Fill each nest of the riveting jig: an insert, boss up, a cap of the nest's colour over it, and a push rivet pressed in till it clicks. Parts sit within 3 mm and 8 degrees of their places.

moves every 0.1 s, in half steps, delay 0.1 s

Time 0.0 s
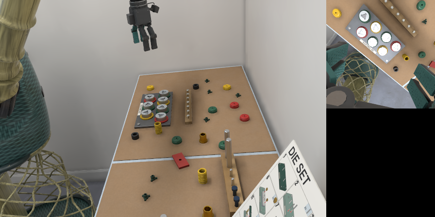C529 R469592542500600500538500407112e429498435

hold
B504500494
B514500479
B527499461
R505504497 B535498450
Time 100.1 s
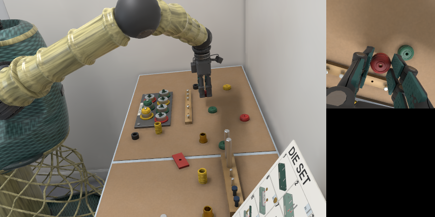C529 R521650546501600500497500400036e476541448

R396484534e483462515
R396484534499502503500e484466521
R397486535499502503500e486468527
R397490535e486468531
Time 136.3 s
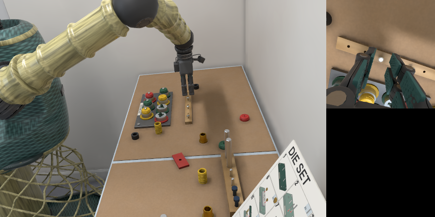C529 R507652556500600500498500400029e475538455

hold
hold
hold
hold
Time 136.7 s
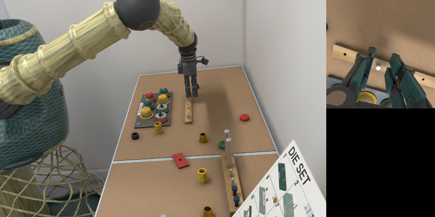C529 R510654555500600500498500400029e476540456

R498510501500498500492
R498520501
R500520500
R500514500
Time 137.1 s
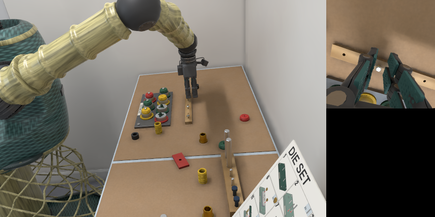C529 R510656555500600500499500400021e477540456

R500508500
hold
R500500500
R498500501500500500479
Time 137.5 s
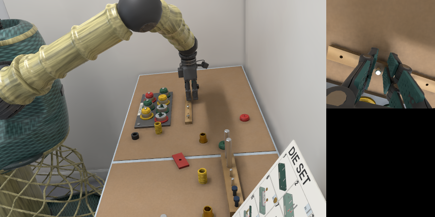C529 R510659555500600500499500400021e477541457

hold
R500500500
hold
R500498500
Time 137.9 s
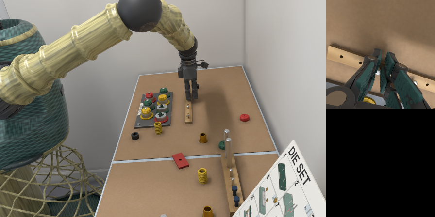C529 R510659555500600500499500400011e477541457

R500494500
R500488500
R498482501e497496495
R496474500e496492491
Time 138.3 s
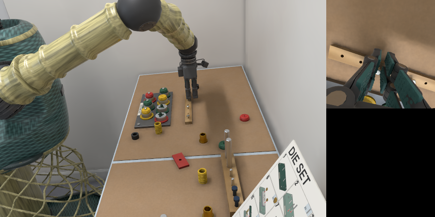C529 R510657555500600500499500400011e477540457

R476466501e488480490
R452458502e481466489
R432462502e479462490
R421466503e479462493
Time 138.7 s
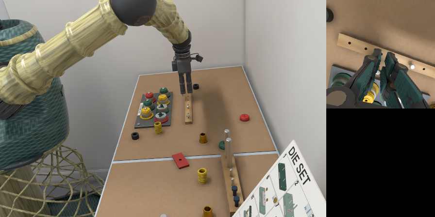C529 R503649556501600500499500400011e474536454

R419478502e481466498
R420486501e483470502
R438498502e491482504
R461508502
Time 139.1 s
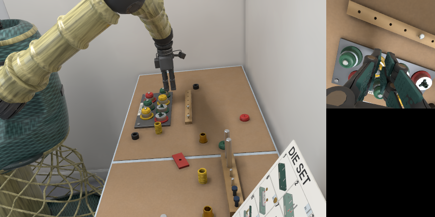C529 R485645556501600500499500400011e470528454

R483508502
hold
hold
hold
hold
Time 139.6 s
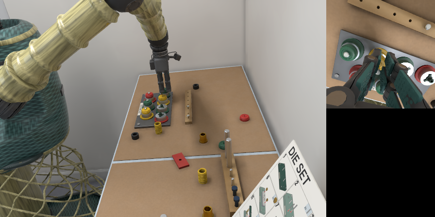C529 R482646556500600500499500400011e469527454

R501502502
R502504504
R502508504
R501510502
R500510500
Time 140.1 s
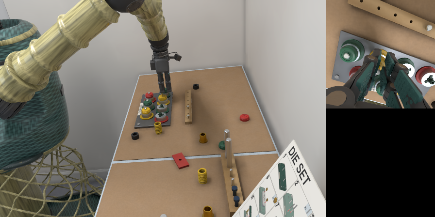C529 R482647557500600500499500400011e470527455

R499512498
R499512498
R498512501
R498510501
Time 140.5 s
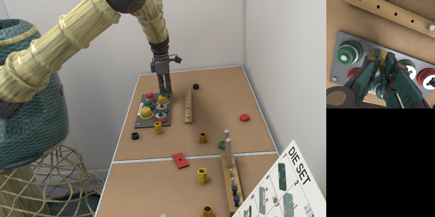C529 R482650557500600500499500400011e470528456

R500508500
R500504500
hold
hold
